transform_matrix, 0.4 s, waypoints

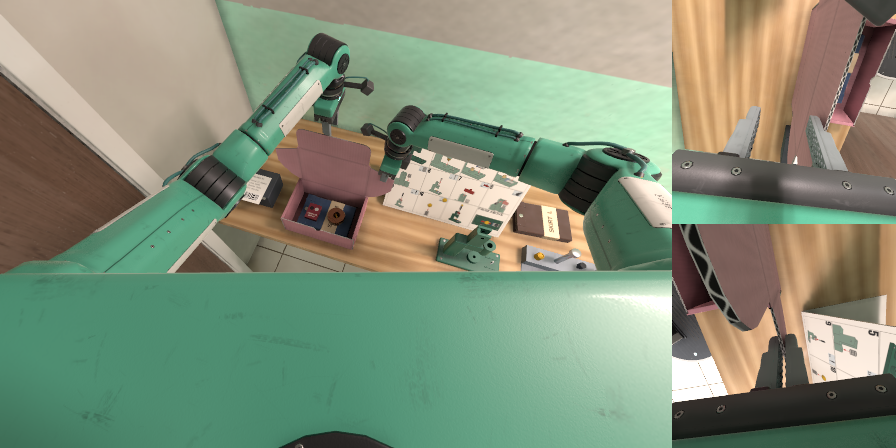R 606 -149 1005, 4 9 -100, 94 -34 1, 5. L 700 10 1104, 1 -1 -100, -95 32 -1, 49. Base. Camera 119 -2 1695, 43 0 -90, 0 -100 0
right matrix: 0.339 0.940 0.037 0.606 0.936 -0.341 0.086 -0.149 0.093 0.005 -0.996 1.005; gripper: 0.005
left matrix: -0.322 -0.947 0.008 0.700 -0.947 0.322 -0.011 0.010 0.007 -0.011 -1.000 1.104; gripper: 0.049
base: 0.000 0.000 0.000

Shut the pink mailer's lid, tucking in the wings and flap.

right matrix: 0.339 0.940 0.032 0.605 0.936 -0.341 0.087 -0.149 0.092 0.001 -0.996 1.005; gripper: 0.002
left matrix: -0.322 -0.947 0.008 0.697 -0.947 0.322 -0.011 0.011 0.007 -0.011 -1.000 1.103
